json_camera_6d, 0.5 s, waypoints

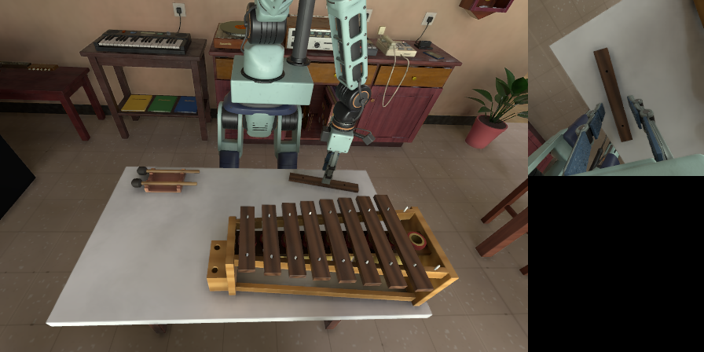R 212 -14 845, -6 71 70, -19 68 -71, 52. Base. Camera 1376, 5 -71 -71
{"arm": {"position": [0.212, -0.014, 0.845], "rotation": [0.980, 0.176, -0.092, -0.189, 0.683, -0.705], "gripper": 0.052}, "base": [0.000, 0.000, 0.000]}

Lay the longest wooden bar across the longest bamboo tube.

{"arm": {"position": [0.209, 0.005, 0.868], "rotation": [0.980, 0.176, -0.092, -0.189, 0.683, -0.705], "gripper": 0.052}, "base": [0.000, 0.000, 0.000]}
